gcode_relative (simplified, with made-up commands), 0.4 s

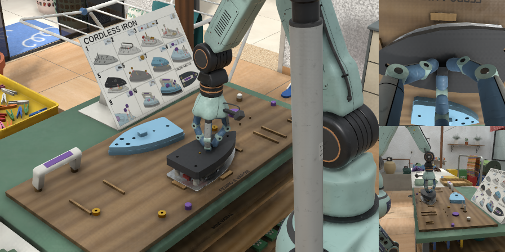R 354 -32 92, 0 2 -100, 47 88 2, 14, tips 0 -14 146, 14 8 146, -13 8 146. Base. Camera -476 990 912, 57 -65 -50, -75 -66 0

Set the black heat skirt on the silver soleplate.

G91 G1 X0.5 Y0.0 Z-1.7 A0.0 B0.0 C0.0 S0.1
M100 (index) 1.0 -2.1 -0.1
